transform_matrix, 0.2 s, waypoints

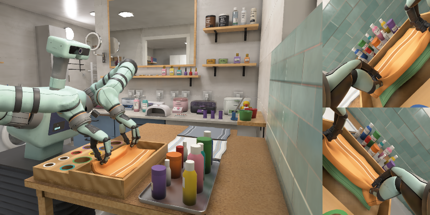R 504 -263 62, 5 0 -100, 100 -3 5, 1, tips 14 35 103, 17 49 105, 4 47 104. L 510 -89 62, 5 0 -100, -100 3 -5, 1, tips 13 -35 103, 18 -49 105, 5 -48 104. Base. Camera 886 -804 307, -33 93 -14, 94 33 0
right matrix: 0.029 0.998 0.048 0.504 1.000 -0.029 0.002 -0.263 0.003 0.048 -0.999 0.062; gripper: 0.001; thumb: 0.014 0.035 0.103; index: 0.017 0.049 0.105; middle: 0.004 0.047 0.104
left matrix: -0.034 -0.998 0.050 0.510 -0.999 0.035 0.003 -0.089 -0.004 -0.050 -0.999 0.062; gripper: 0.001; thumb: 0.013 -0.035 0.103; index: 0.018 -0.049 0.105; middle: 0.005 -0.048 0.104
base: 0.000 0.000 0.000

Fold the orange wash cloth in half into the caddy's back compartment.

right matrix: 0.028 0.999 0.045 0.493 1.000 -0.028 0.001 -0.264 0.003 0.045 -0.999 0.053; gripper: 0.000; thumb: 0.017 0.063 0.087; index: 0.017 0.027 0.094; middle: 0.004 0.038 0.099
left matrix: -0.034 -0.998 0.047 0.499 -0.999 0.034 0.004 -0.088 -0.005 -0.047 -0.999 0.053; gripper: 0.000; thumb: 0.017 -0.062 0.087; index: 0.016 -0.027 0.095; middle: 0.004 -0.039 0.100
